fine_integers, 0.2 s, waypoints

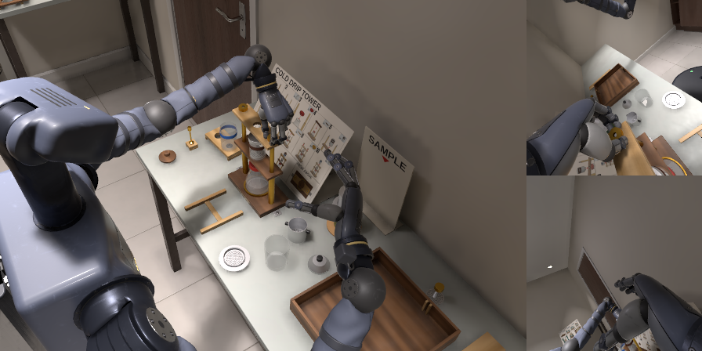R 468 -98 571, -24 97 -5, 87 24 43, 96, tips 15 -12 123, 21 106 124, 4 106 125, -13 107 122, -28 104 102. L 620 286 305, 0 0 -100, 3 100 0, 17, tips 23 -30 124, 24 -61 125, 5 -63 125, -10 -43 56, -22 -42 51. Base. Camera 70 -591 1251, 35 59 -73, 86 -51 0
46774,-9778,57067,-7757,-16342,-13291,9600,1494,-1203,12307,2112,10565,12424,395,10634,12532,-1255,10669,12162,-2814,10437,10222,62010,28576,30466,-454,-31408,-31,1691,2347,-2976,12390,2363,-6052,12468,494,-6282,12499,-981,-4325,5571,-2196,-4170,5095,0,0,0

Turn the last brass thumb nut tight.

46930,-9793,57003,-7763,-16334,-13285,9600,1492,-1200,12307,2112,10562,12425,393,10631,12533,-1256,10665,12164,-2815,10434,10224,62247,28572,30426,-486,-31406,-75,2208,2347,-2676,12390,2363,-6452,12468,494,-6582,12399,-991,-4350,5557,-2144,-4142,5180,5,0,-2
